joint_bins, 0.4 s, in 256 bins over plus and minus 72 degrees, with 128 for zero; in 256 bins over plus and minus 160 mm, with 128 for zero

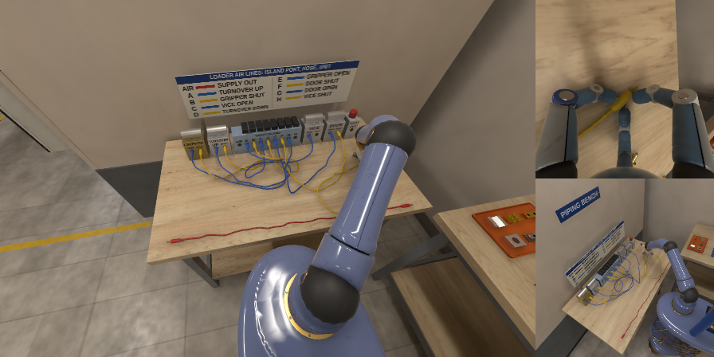R joints 42 57 8 75 -53 30 135, 556 -468 9, 18 -51 -84, -69 -67 26, 24, tips 0 -20 133, 17 10 132, -17 10 133. Torso joints 543. Base. Head -12 52. Camera 13 135 710, 60 -13 -79, -21 -98 0

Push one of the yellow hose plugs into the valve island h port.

128 129 128 128 128 128 128 44 128 128 128 128 128 128 128 128 128 128 128 128 128 128 128
